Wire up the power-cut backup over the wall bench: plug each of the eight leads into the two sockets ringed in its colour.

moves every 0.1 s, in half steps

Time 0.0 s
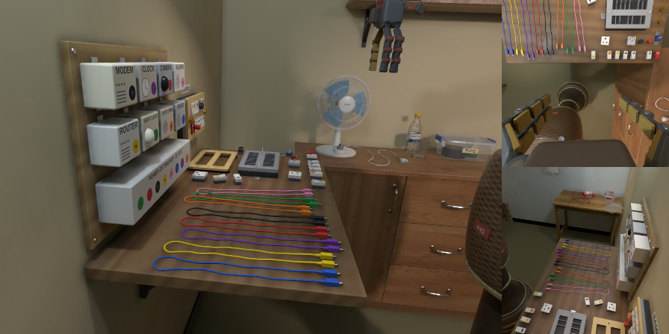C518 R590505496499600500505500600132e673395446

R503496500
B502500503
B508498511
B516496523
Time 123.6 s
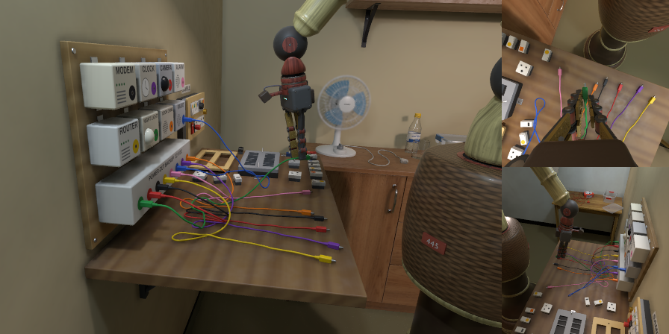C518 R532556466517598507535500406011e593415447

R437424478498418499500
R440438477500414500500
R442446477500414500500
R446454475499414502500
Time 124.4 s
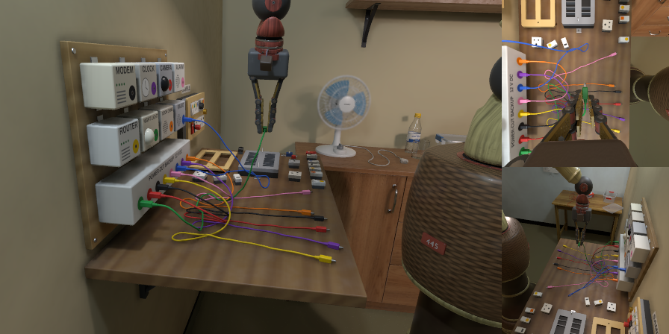C518 R508538456500598518600500502011e594411439

R449478472500412500500
R447482470497414500500
R446484469497414500500
R443490470499412502500
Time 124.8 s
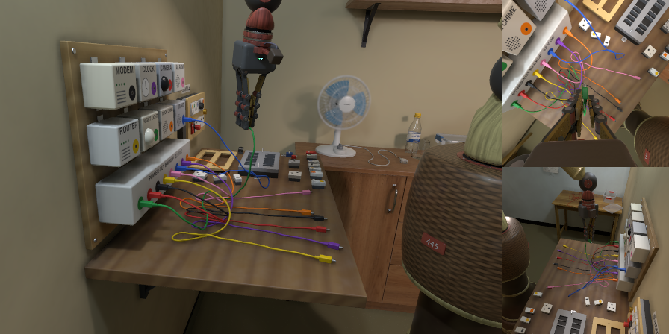C518 R496535450490598514580500560011e593411437

R440492467500412500500
R434496465500414500500
R426502465499418502500
R415510466497426500500
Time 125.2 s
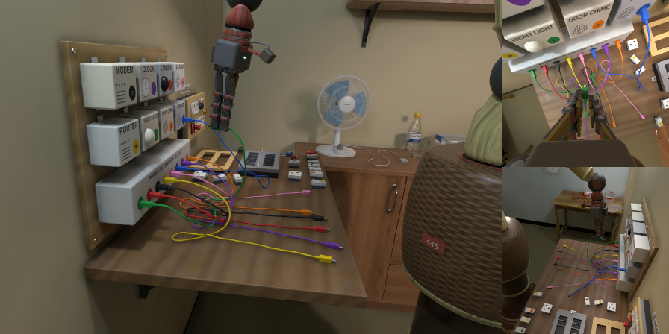C518 R481536443484598506532500595011e585415437

R406514469499440502500
R408516479499464502500
R421516488
R445508496
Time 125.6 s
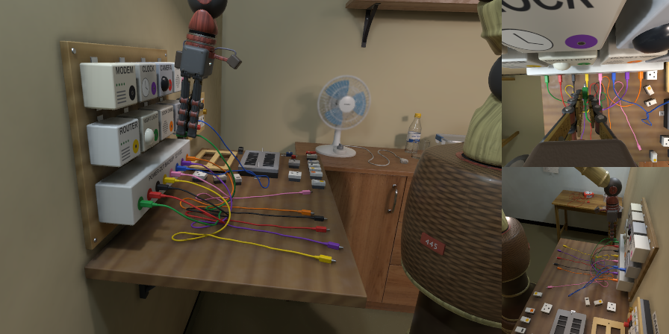C518 R462540440484599501510500600011e571425437

R467504500500500503500
R486498502
hold
hold
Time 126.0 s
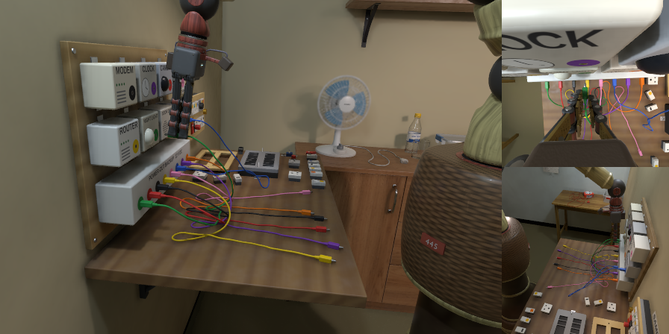C518 R459540440482598501510500600011e568428437

hold
hold
hold
R489498502500498500500
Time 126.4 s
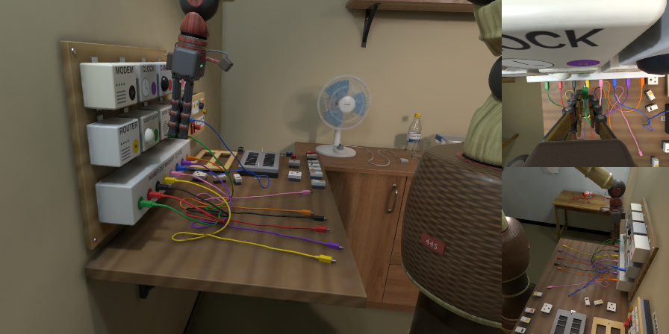C518 R459540440482598501510500600011e567429437

R478498503500496500500
R473500502
R479498502
R483494502502500504500
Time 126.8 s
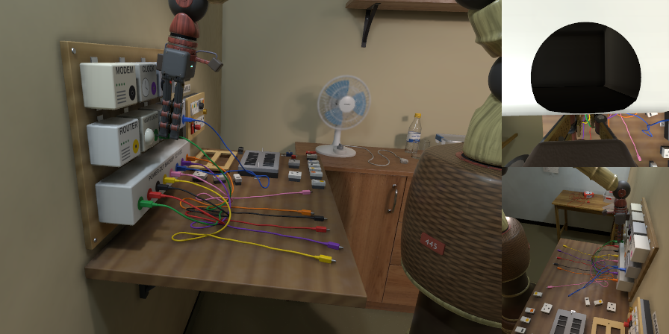C518 R453541441483599501508500600011e563433437

R484492501
R476492502501500506500
R472494501500500507500
R470494503
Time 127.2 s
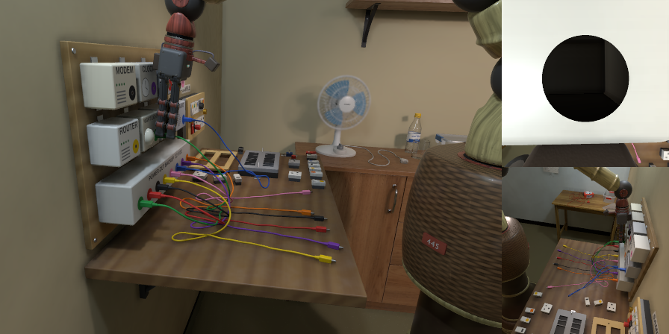C518 R451541441483598501508500600011e561435437

R470492503501500508500
hold
hold
R484494501500500507500
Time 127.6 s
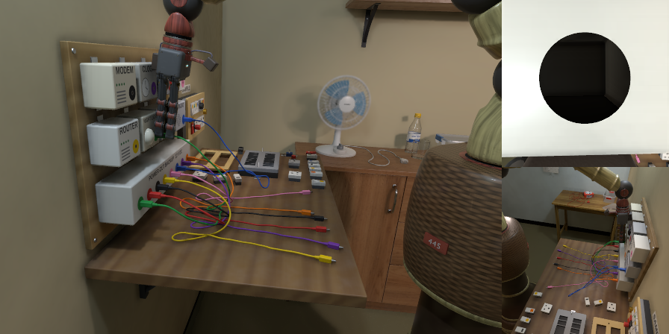C518 R451541441483599502508499600011e559437437

R496494499499500504500
R503496500
R507496500499500502500
R508496499
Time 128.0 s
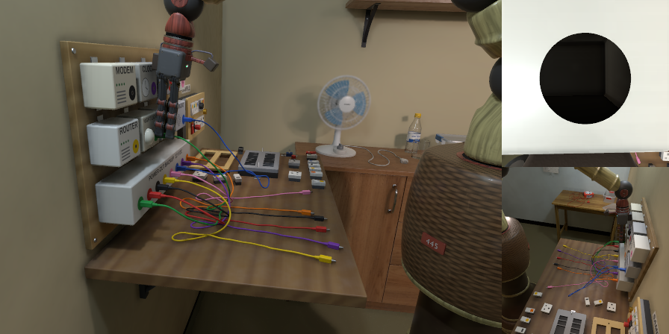C518 R451541441483598501507500600011e561435437

hold
hold
R507496498500500500510
R507496498501500498507
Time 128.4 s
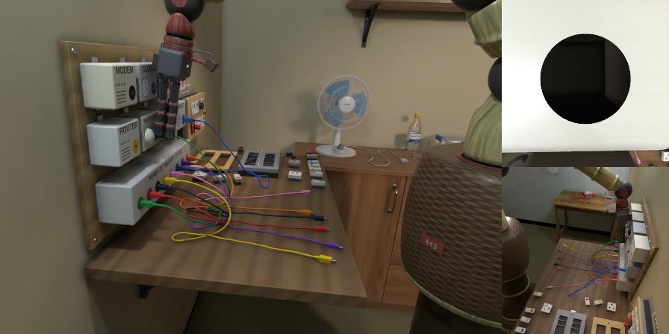C518 R451541441482598501507500600011e562434437

hold
hold
hold
hold
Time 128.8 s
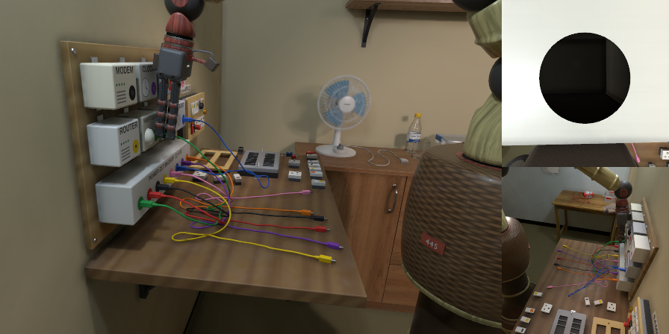C518 R451541441483599502507499600018e562434437

R502496501
hold
hold
hold
R510478497
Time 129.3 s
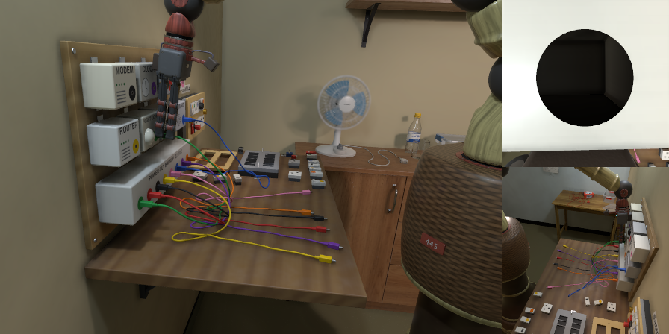C518 R451541441483599502507499600018e562434437

R518458496499498502500
R535438496499484502500
R555436496498464499500
R567450498498442499500
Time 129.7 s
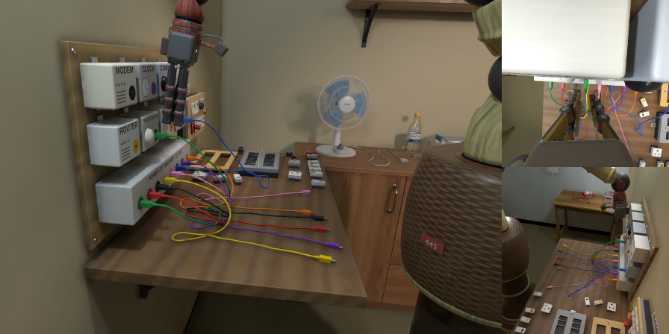C518 R456533441482598500500500600018e569426438

R570470497497424498500
R571490498497414498500
R569500502497412498500
R572508504495412496500
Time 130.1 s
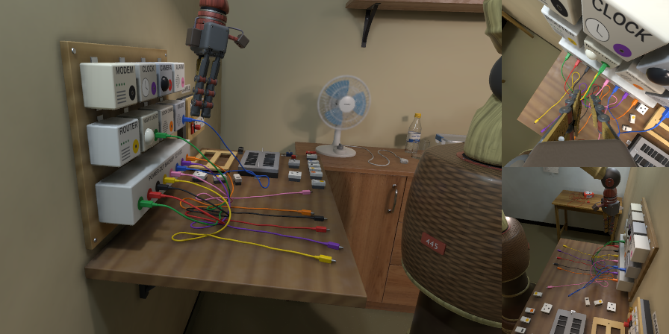C518 R471528440486598488442501581018e578419441

R574512505495414496500
R575516506497414498500
R577522508498414496500
R577528510498414496500
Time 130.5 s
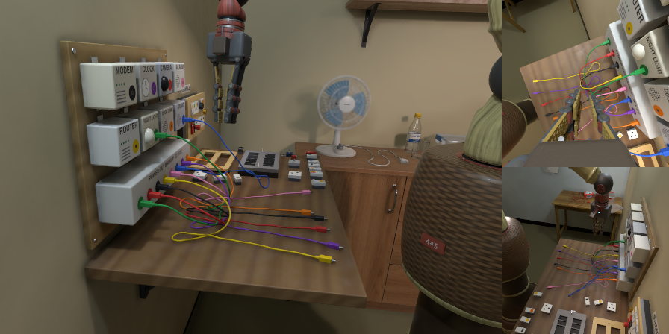C518 R486532442498598481406504533018e582417443

R576534512500414497500
R578540516500416497500
R580546517501416496500
R580552520501418496500
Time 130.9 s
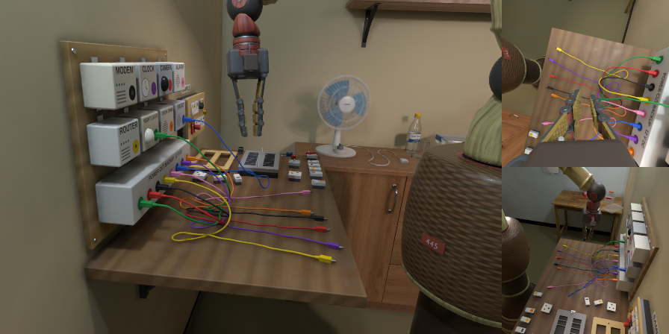C518 R502541445510598484404506473018e583417444

R580558523501420496500
R581562526502422497500
R581568526502424497500
R580578527501428498500
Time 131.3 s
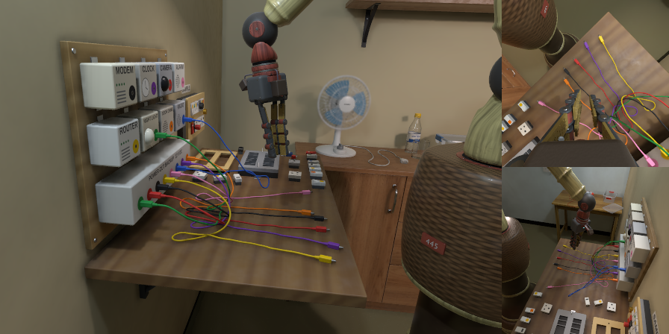C518 R518554450519598493433508426018e584419444

R576584529501432498500
R573590530501442498500
R565592526503452500500
R553586522503468500500
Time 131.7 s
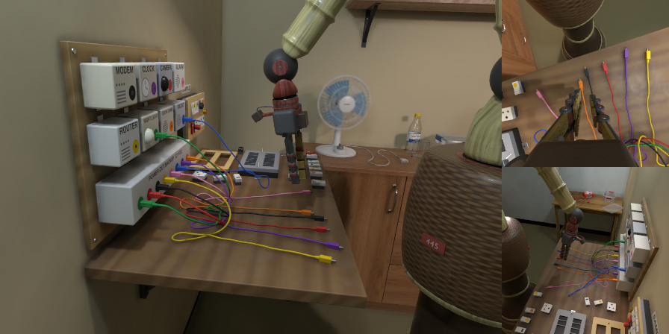C518 R532574457521598503470509405018e582424445

R539572514502482501500
R524552508502492501500
R516534502
R507514500
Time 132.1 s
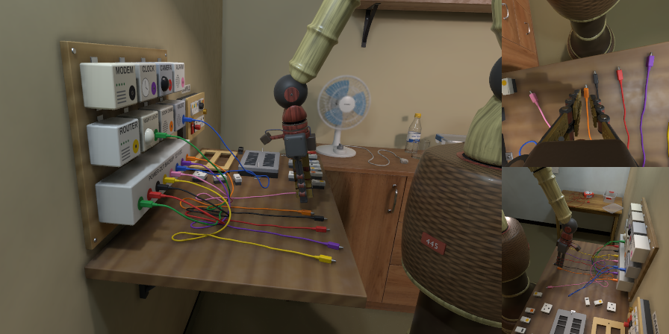C518 R538586459521598505479510403018e578429446

R504502498500500500500
hold
hold
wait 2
R498502499
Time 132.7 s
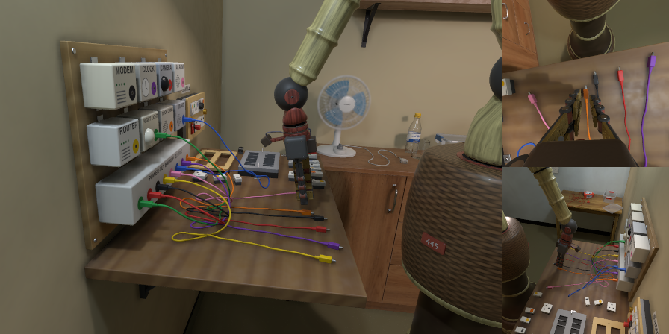C518 R538587459521598505479510403018e577430447

R496508499
R494516501
R494522501
R499524502
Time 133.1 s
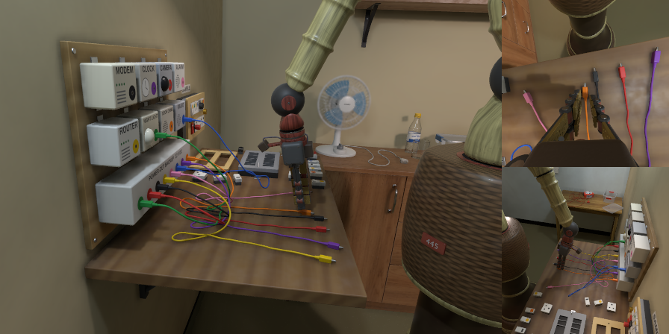C518 R536591459521598505479510403018e574433447

R503524502
R504520501
R503516500
R503508500
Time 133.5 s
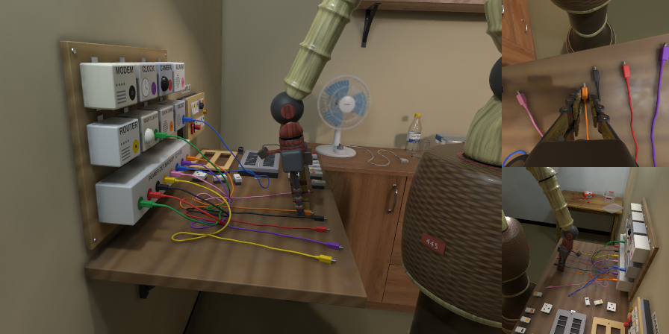C518 R537596459521598505479510403018e572436448

hold
R503500500502500501482
hold
Re488500503
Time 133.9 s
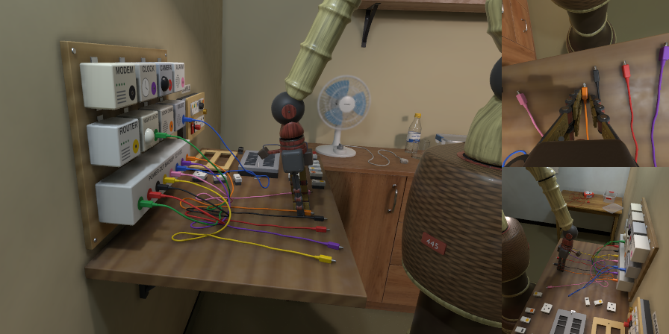C518 R537596459520598506478510403018e572436448

R503500500500500500500
hold
hold
hold
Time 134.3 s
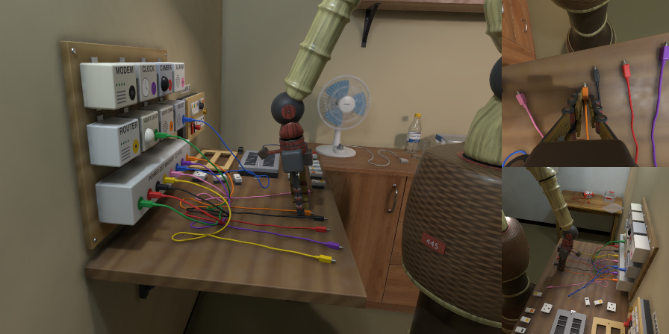C518 R537596460521598506478510403011e571436448

hold
hold
hold
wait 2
R503480500
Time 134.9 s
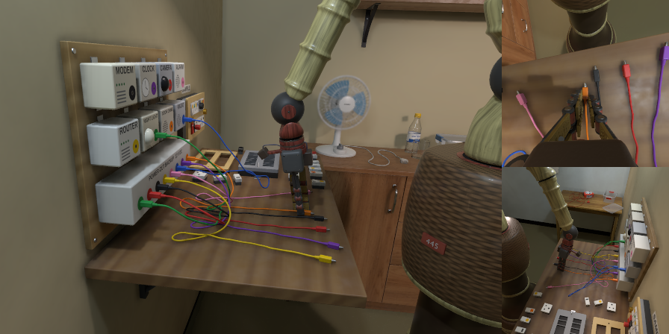C518 R537596460521598506478510403011e571436448

R500460500
R494430501
R490408500500502500500
R476386502500512500500
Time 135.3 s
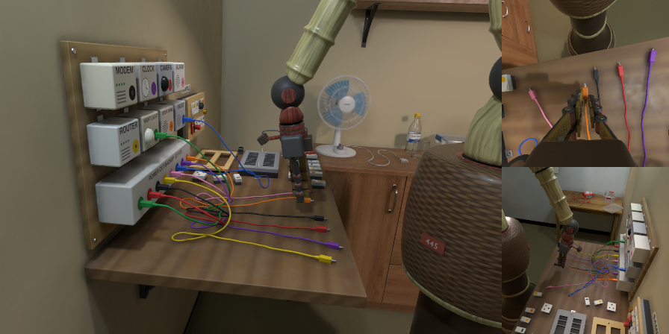C518 R535584460520598506478510403011e578428447

R463378502498526499500
R449384504498546499500
R446400505498564499500
R446418505497578500500
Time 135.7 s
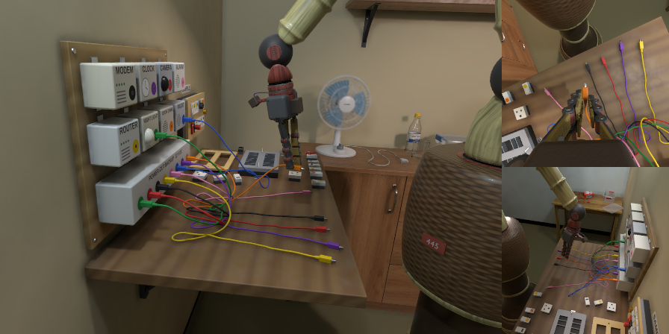C518 R526561460520598499450509414011e584419447

R449430504497582500500
R452442504498584503500
R456450502499584504500
R456458502499584504500
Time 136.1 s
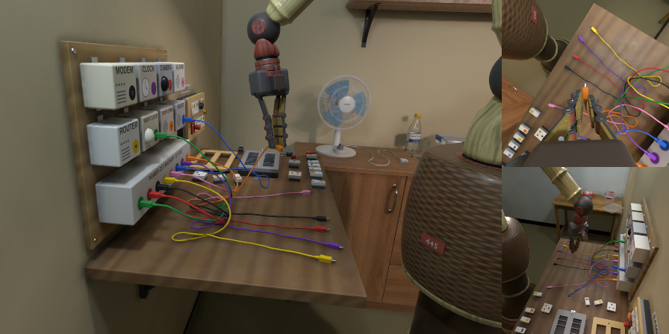C518 R515549461514598486410507456011e586417451

R456460502500584503500
R458468503500584503500
R458470503500586503500
R458474503499586504500
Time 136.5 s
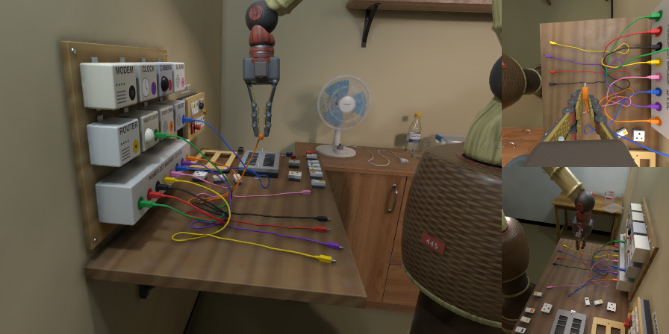C518 R506543462502598480401505516011e588415452

R458476503502584504500
R459480504502584504500
R456480505502584504500
R454484505503584502500
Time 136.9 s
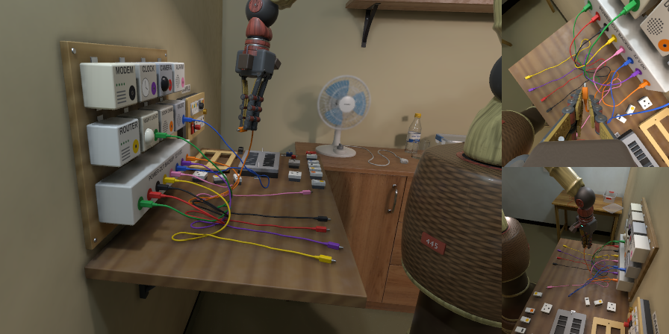C518 R496539463489598484428503569011e589414451

R451486506503586502500
R444492505503586502500
R438494506503582502500
R424500508504572501500
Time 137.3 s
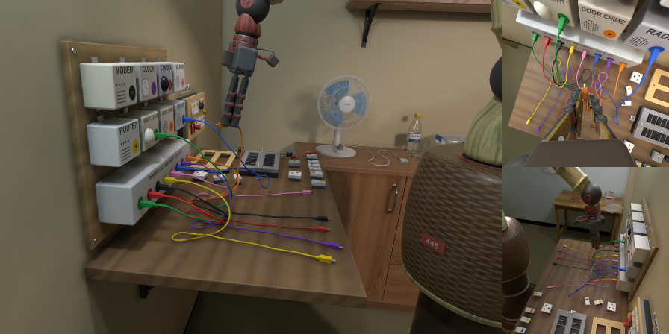C518 R484537465482598495480502598011e585416449

R413506510503560502500
R416510509502536501500
R428510506500514503500
R449506504
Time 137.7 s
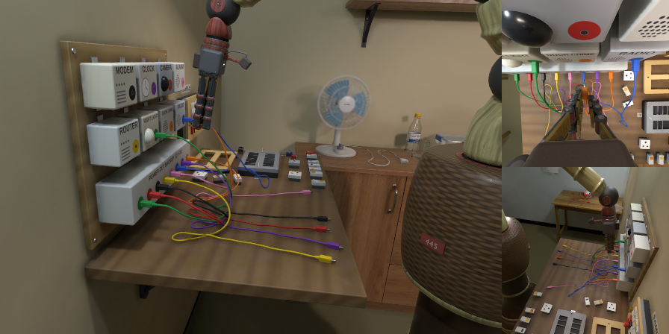C518 R466540467482598501508500600011e573425449

R468502503
R487498500
hold
hold
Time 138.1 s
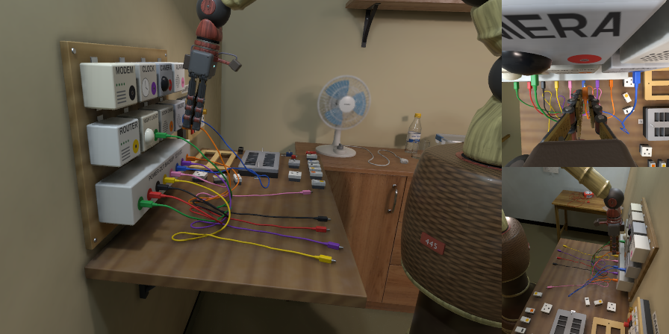C518 R462541467480598501508500600011e570428449

R503496500
hold
hold
hold
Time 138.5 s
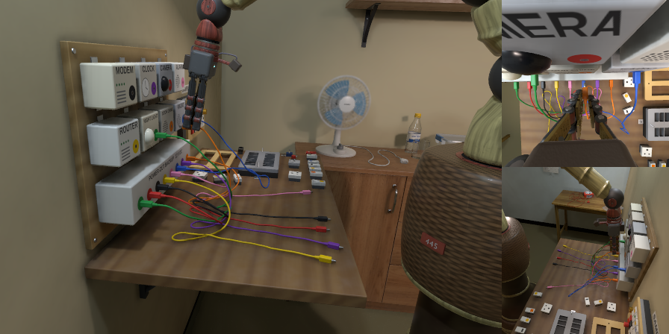C518 R462541467480598501508500600011e569428449

hold
R489496502501502498500
R474498505
R469498504
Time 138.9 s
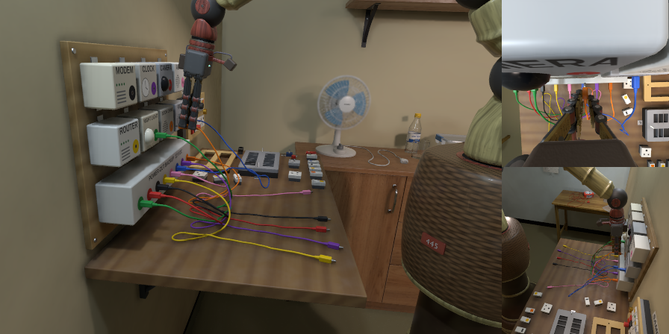C518 R458541468482598502509500600011e567430450

R478498503
R484494501502500504500
R482492501501500506500
R475492504500500507500
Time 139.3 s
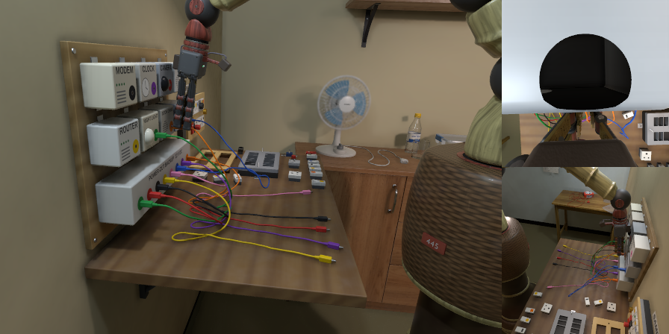C518 R455541468481598502509500600011e564433450

R471494506500500507500
R469494504501500508500
R470492503
R469492504
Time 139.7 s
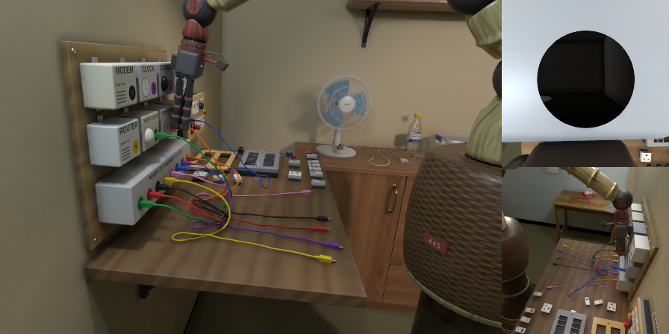C518 R454541468482598501508500600011e562436450

R472494504
R483494502501500508500
R496494502501502506500
R502496501500502503500
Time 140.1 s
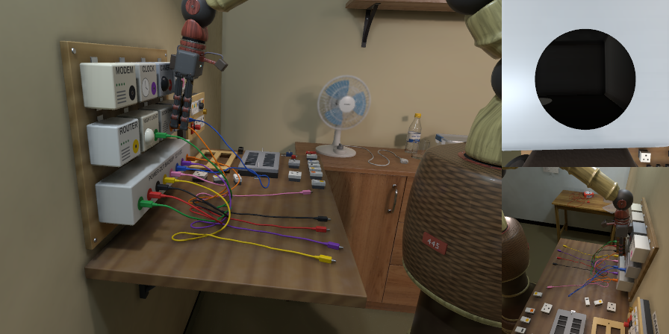C518 R453541468482598502508500600011e562436450

R507496500
hold
R507496500500500500500
hold
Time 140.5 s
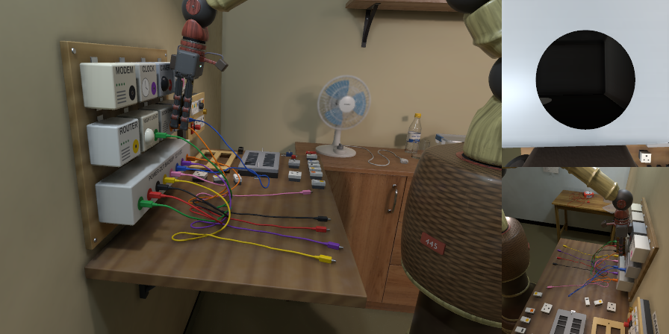C518 R453541468481598502508500600011e563434450

hold
R507496500500500500510
R507496500500500500507
hold
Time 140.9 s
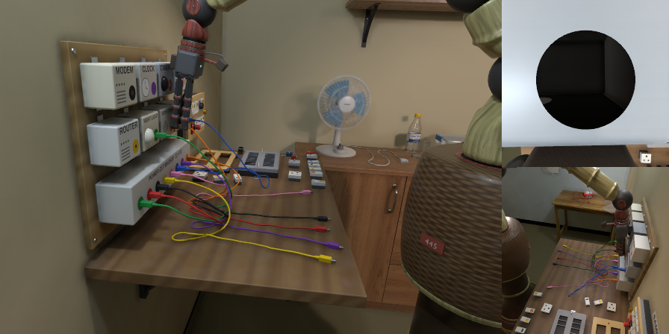C518 R453541468481598501508500600011e564434450

hold
hold
hold
hold
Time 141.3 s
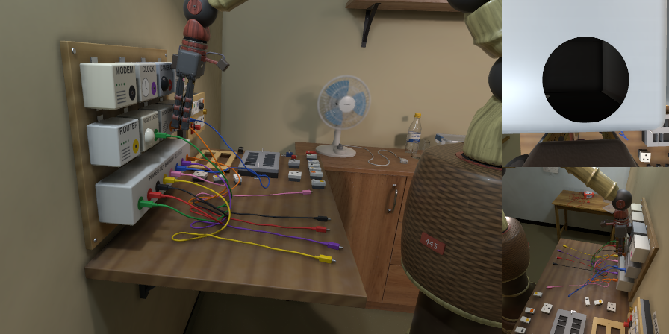C518 R454541469481598502508500600018e564433450

hold
hold
hold
R508478499
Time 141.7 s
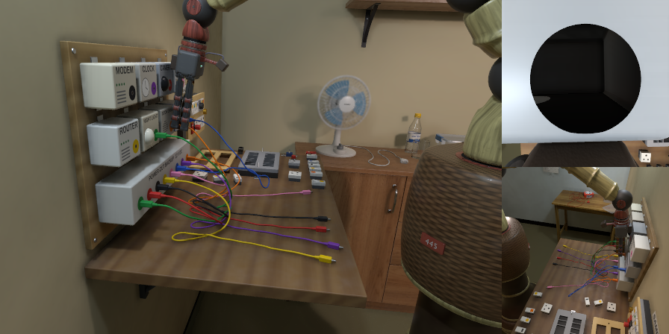C518 R454541469481598502508500600018e564434450

R517460498500498500500
R532442494500488500500
R548438489500472500500
R562448484500448500500
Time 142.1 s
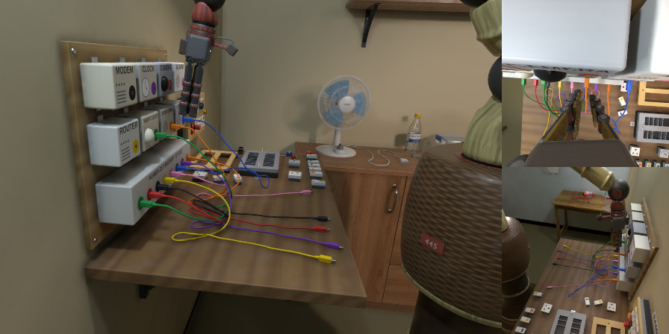C518 R461530467481598499494500600018e570426449

R568466479500430500500
R569486474498420499500
R568498469498418499500
R569508464500418497500
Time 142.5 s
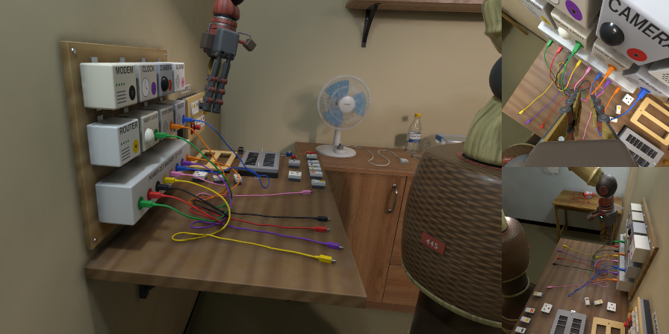C518 R475528462484598489442499581018e580419449

R570510463498418499500
R573516460498420499500
R572522457498420499500
R572528451500420497500
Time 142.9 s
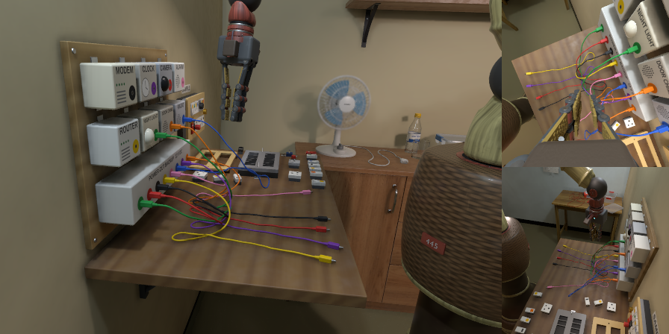C518 R489533453493598482407499536018e585415448

R571532448498422499500
R571538446500424500500
R572542444500426500500
R573546440498426499500
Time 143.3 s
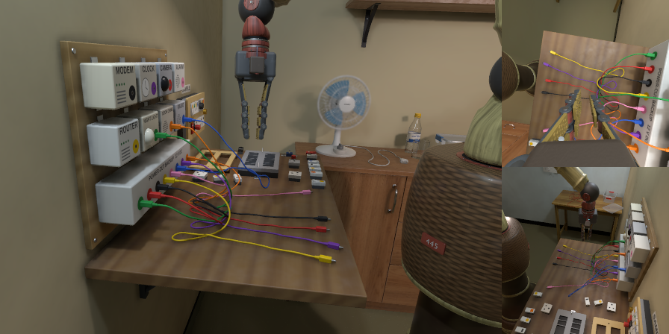C518 R503542442503598482401499483018e587414444

R570550437498428499500
R569554434500432500500
R568558433500434500500
R569562432498438499500
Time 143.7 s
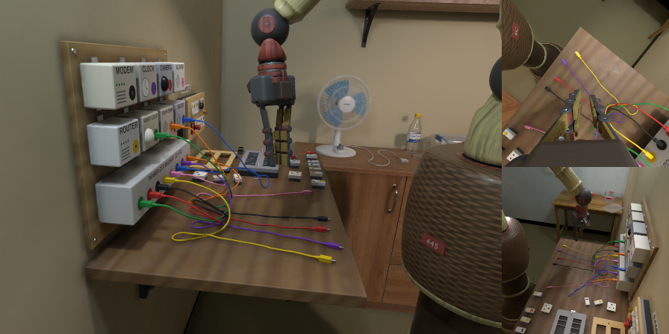C518 R517554428511598485421500438018e588416437

R567566430498440499500
R563570430500446500500
R563574430500450500500
R560576433500456500500
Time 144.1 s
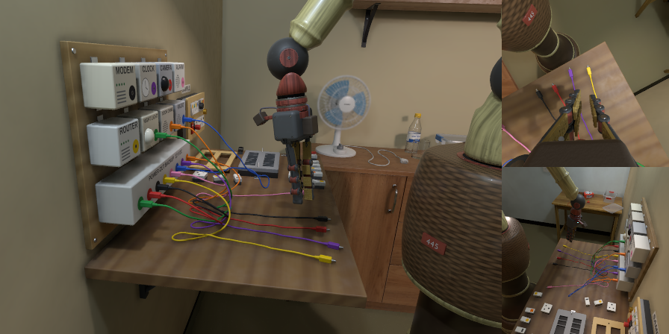C518 R530570414517598491450501413018e585420429

R556576439498464499500
R546568452497476500500
R537558468499486502500
R528542483499494502500
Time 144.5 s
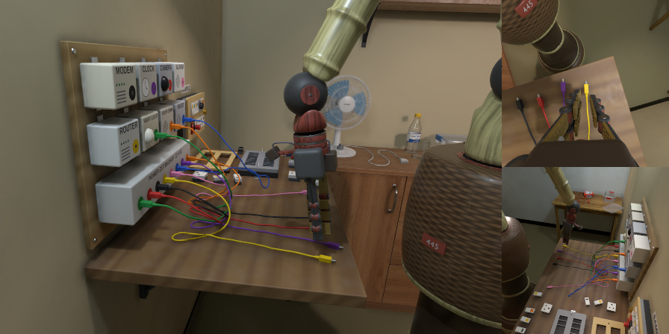C518 R538584404518598494465501406018e581426421

R519526492
R510512497
hold
hold
hold
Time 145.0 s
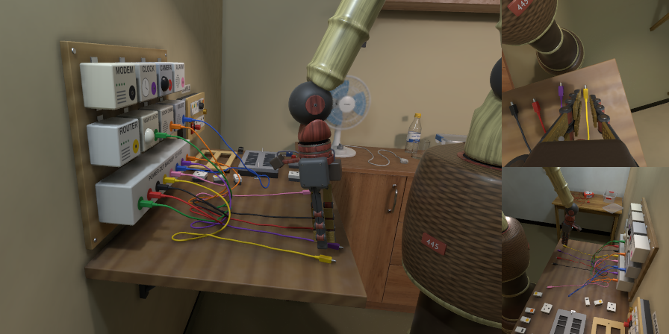C518 R540587404518598494465500406018e580428420

hold
hold
R499498504
hold
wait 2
